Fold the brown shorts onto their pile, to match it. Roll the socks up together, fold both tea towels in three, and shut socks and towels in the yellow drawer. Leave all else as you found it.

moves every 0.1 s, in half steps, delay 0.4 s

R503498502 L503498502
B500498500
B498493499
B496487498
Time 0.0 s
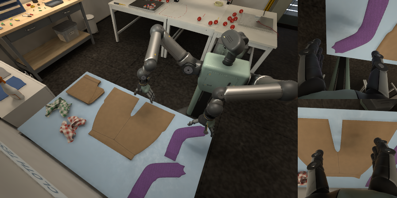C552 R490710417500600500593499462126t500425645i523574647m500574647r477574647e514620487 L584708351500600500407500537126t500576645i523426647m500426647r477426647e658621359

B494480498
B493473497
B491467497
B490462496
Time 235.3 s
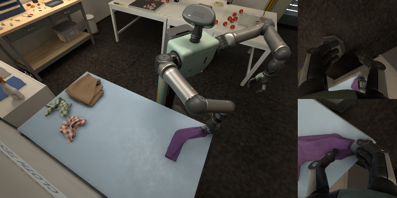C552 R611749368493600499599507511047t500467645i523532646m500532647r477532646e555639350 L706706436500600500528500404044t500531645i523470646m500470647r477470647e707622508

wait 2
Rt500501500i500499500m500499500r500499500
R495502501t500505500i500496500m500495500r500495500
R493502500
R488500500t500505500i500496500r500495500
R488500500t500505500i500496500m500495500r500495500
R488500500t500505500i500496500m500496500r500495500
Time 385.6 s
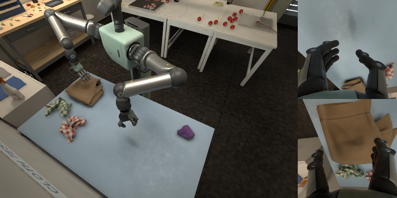C552 R347715481494600503583507445126t500424645i523574647m500574647r477574647e318615540 L458706360500600500416500446044t500531645i523470646m500470647r477470647e525622378

hold
hold
hold
hold
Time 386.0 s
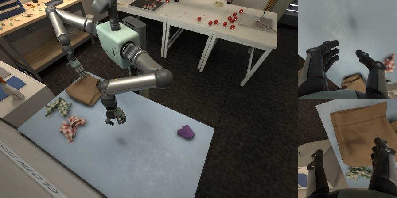C552 R342715488494600504581507441126t500424645i523574647m500574647r477574647e316615546 L448706362500600500413500450044t500531645i523470646m500470647r477470647e518622377

Lt500504501i500494502m500496501r500494502
Lt500516504i500475503m500484503r500476503
Lt500529504i500454498m500469503r500454498
Lt500540499i500443487m500464499r500443487
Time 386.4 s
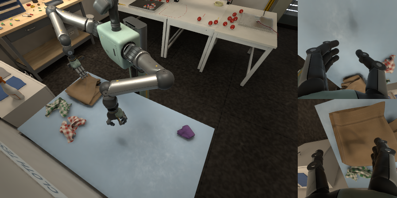C552 R342714488494600504581507441126t500424645i523574647m500574647r477574647e316615545 L448706361500600500413500450044t500531645i523470646m500470647r477470647e518622377

Lt500530497i500453482m500471496r500455484
Li500475487r500471483
Lt500511497i500488492r500485489
Lt500506498i500492494
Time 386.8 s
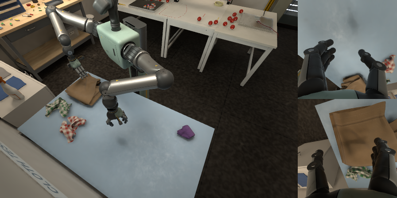C552 R342714488494600504581507441126t500424645i523574647m500574647r477574647e316615545 L448706361500600500413500450095t500555649i523428647m500443650r477428647e518622377

Lt500503499
Ri500502499r500503499 Lm500499500
Ri500511495r500511495
Ri500517491r500516492
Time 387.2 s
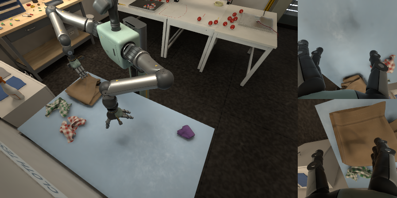C552 R342714488494600504581507441126t500424645i523574647m500574647r477574647e316615545 L448706361500600500413500450126t500574646i523402633m500427646r477400631e518622377

Ri500516491r500521487
Ri500516489
Ri500514490r500511491
Ri500509493r500508493
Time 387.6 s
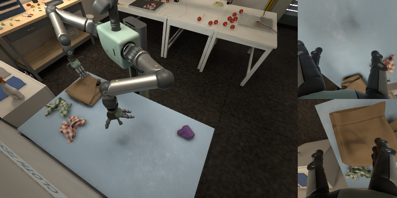C552 R342714488494600504581507441126t500424645i523583643m500574647r477583643e316615545 L448706361500600500413500450126t500575645i523397629m500426646r477398629e518622377

Ri500505496
Rm500499500 Lt500499500m500502501
R499498495500494500500t500504500m500496500 L495498501500502500500t500496500m500505501
R497494486502486501500t500507500m500493500 L488498500497506501500t500493499m500508500
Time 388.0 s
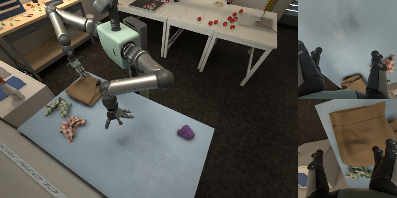C552 R342714488494600504581507441126t500425645i523600632m500574647r477598633e316615545 L448706361500600500413500450126t500575645i523397629m500426646r477398629e518622377

R491492476503476502500t500510500m500491500 L480500495496512500500t500491500m500510500
R489492468505470503500t500510499m500490499 L472500492495516501500t500490499m500510499
R489492463504466505500t500509499m500490499 L467500492495518501500t500491500m500510500
R488492462504464505500t500508499m500490499e512474449 L469500493495518501500t500492500m500511500
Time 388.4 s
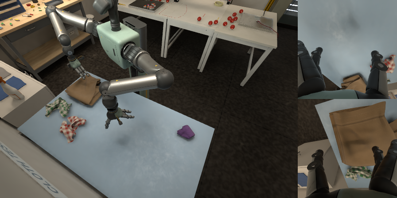C552 R342714486494600504583508445123t500428646i523602629m500570647r477602629e316614544 L447706361499600499412499452123t500571646i523397629m500431647r477398629e517621377

R489492463504464505500t500506500m500490500e520462447 L468500495495518501500t500493500m500511500
R490492462505466503500t500506500m500489500e519468449 L465500495495518501500t500494500m500511500
R492494463505466503500t500507500m500489500 L468502495495516501500t500493500m500511500
R490494462504464505500t500508500m500488500 L466502494495516501500t500493499m500511500
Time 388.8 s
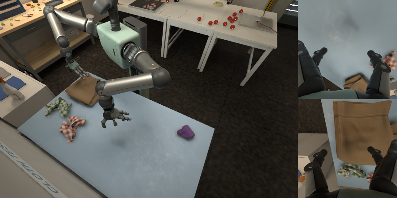C552 R339713478490599506594512468100t500439645i523602629m500557646r477602629e318610534 L440706359499600496407498464100t500561645i523397629m500444647r477398629e511617375

R490494462504464505500t500508500m500488500 L465502495495518501500t500492500m500512500e471502490
R490496462505466503500t500509500m500488500 L465502495495518501500t500491500m500512500
R493496461505466503500t500509500m500488500 L467504497496516502500t500491500m500512500
R493496461504464505500t500509500m500495500 L464504497495518501500t500491500m500505500
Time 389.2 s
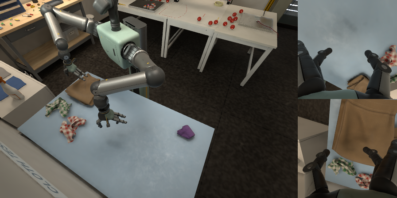C552 R337711470486599507599515491083t500445645i523602629m500546646r477602629e321605524 L434707357498600492403496474082t500555646i523397629m500455647r477398629e504614374

R493498461504464505500t500509500m500495500 L464504497495518501500t500491500m500505500
R493498461504464505500t500509500m500497500 L463502496495518501500t500491500
R493498461504464505500t500510500m500497500 L463504496495516501500t500490500e471512490
R495498462505466503500t500511500 L464504497493516503500
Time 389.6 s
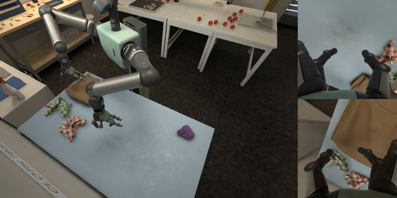C552 R335711460481598506596518522058t500455645i523602629m500531647r477602629e324604515 L425708355496599489401495490058t500545645i523397629m500469647r477398629e497614372

R496498460505466503500t500505499i500499501m500491498r500499501e520494463 L465506495495518501500t500497499i500501501m500506498r500501501
R496496460504466505500t500501500i500500499m500499500r500501500 L463504496495518501500t500498500i500501500m500501500r500499500
R493496461504464505500t500502500 L462506498495518501500t500496500m500499500
R493498461504464505500t500503500i500501499e508512472 L462506498495518501500t500496499m500503499r500501500e470516491
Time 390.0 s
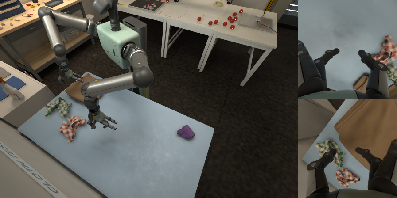C552 R334711451477597504586519547045t500466645i523602629m500528647r477602629e327603507 L417710354493599486400493503045t500535645i523397629m500472647r477398629e491615370

R496500460505466503500t500503500r500499501e509512473 L462506498495516501500t500497500i500496496m500498500r500501500e471520490
R496502460505466503500 L462506498495516501500t500498500i500496496r500498498e470510496
R499504460504464505500m500501500 L462506498495518501500i500496496m500497501e466502498
R499504460504464505500 L462508498493518503500i500496496r500496496e466504498
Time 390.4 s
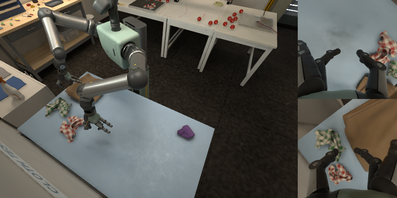C552 R332710441473596501569519569040t500469645i523602629m500527646r477603628e331603501 L409711352490598483402493517040t500531645i523401633m500474646r477398630e484616369

R497506458504464505500 L461510500493516503500i500496496r500496497e465502500
R499508460505466503500 L461512500495516501500i500496496
R499510460505466503500 L459510499495518501500
R500512458502464504500 L459512499495518501500r500499499
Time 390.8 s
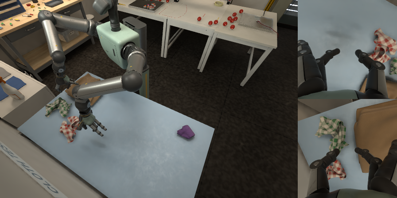C552 R332711433471596498551517584039t500470645i523603629m500527646r477603629e334604494 L401713351488597481404493528040t500530645i523402633m500472647r477400631e478617369

R502514457502464504500 L458514500495518501500
R502516457505464503500 L458514500495518501500i500496496e467526497
R502516457505466503500 L458516500495516501500e470530496
R503518455504466505500 L459518499495516501500
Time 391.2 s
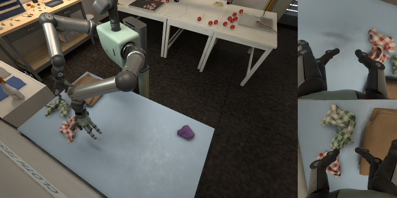C552 R331713423469595494526515595040t500470645i523603629m500528646r477603629e338605488 L392716350484596479409494541040t500530645i523402633m500472647r477397629e470618369

R503520455504464505500 L456516499495518501500
R502522457504464505500 L457516502495518501500i500496496
R503522455504466505500e509536473 L457518502493518503500
R506522455505466503500e504546474 L455520501493516503500
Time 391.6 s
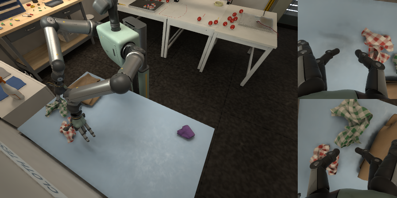C552 R332717413469595489500511599040t500470645i523603629m500528646r477603629e342609482 L383720349481596478415495552040t500530645i523402633m500472647r477397629e463622369

R506524455505464503500e508542475 L455520501495516501500
R506526455504464505500e515542472 L455520501495518501500i500496496
R506524455502466504500e511548474 L457520502495518501500
R507524453503464502500e510554476 L457520502495518501500e466534505
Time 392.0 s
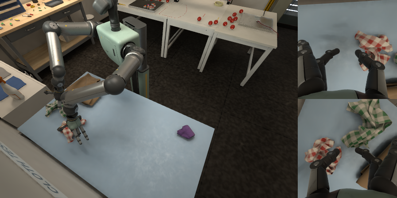C552 R333722402470594485473507596040t500470645i523603629m500528646r477603629e344615476 L373724348477594476423497563040t500530645i523402634m500472647r477397629e455625370

R505522461503470502500e511548478 L461516502495514501500e474536505
R505516473502478504500e510538483 L473514502497510501500i500496497e475524506
R503508488501488503500 L485506502499506502500
hold
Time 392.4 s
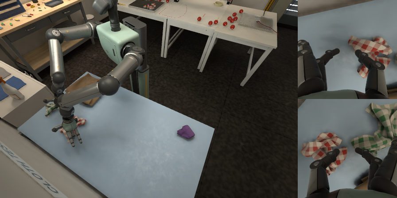C552 R334729390473594480445502584040t500470645i523603629m500528646r477603629e347624470 L362729348473593476433499574040t500530645i523403634m500472647r477397629e448629371

R502498504 Li500496496
L501496503
Rt500501500 Lt500499500m500501500
R496502502501498498500t500505500m500496500 L499502502498502499500t500496500m500504500
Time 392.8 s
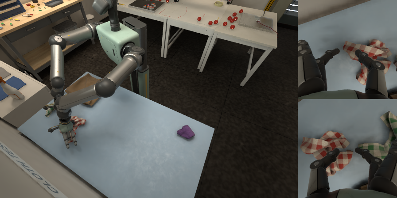C552 R335732386473594479437500577040t500470645i523603629m500528646r477603629e348629468 L358732348471593477437500577040t500530645i523401632m500472647r477397629e445632372

R489508503502496497500m500495500 L497506501499504497500t500495500m500505500
R483514501503496495500t500505500 L494514499502506497500t500495500m500505500
R480518502506494494500t500505500m500495500e498540496 L493518496503508495500t500495500m500505500
R481522500506492494500t500505500m500495500 L494522494503510495500t500498499m500503499
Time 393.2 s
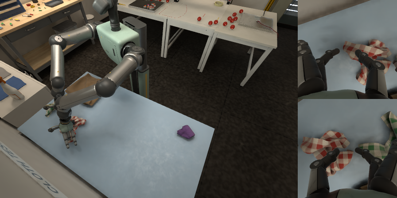C552 R335732386474594479436500577038t500471645i523603629m500527646r477603629e348629468 L358732348471593477437500578038t500529645i523401633m500473647r477397629e445632372

R483524501506492494500t500505498i500499501m500493498r500499501 L495522497503512495500t500499500m500501500
R487522499506492494500t500501500i500500501m500500501r500500499e511536486 L497522498503510495500
R491522499506492494500t500502500m500498500r500500499e516546484 L497520498503510495500t500496499i500497497m500506498r500502502
R496524500504494493500t500508498i500497503m500489496r500497502e521544489 L497522498502508497500t500500501i500496497m500500501r500501501
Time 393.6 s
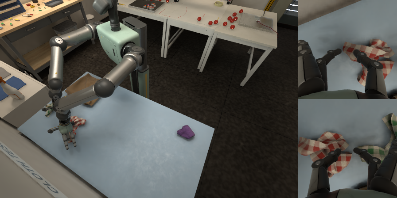C552 R331736386479596481433500574026t500477645i523603629m500521646r477603629e347635468 L356736346473594480442501581027t500523645i523402633m500479647r477397629e441635373

R497524501503496495500t500500501i500499500m500501500r500501499e521542485 L498524496502506497500t500499500m500501500
R501524498501496498500i500501499m500502501r500501500e522540487 L498524499501504498500t500496499i500497497m500506499r500501501
R505524499500498500500 L500524500t500499500i500496496m500501500r500499499
R507520500t500498500i500504496 L502520501m500499500
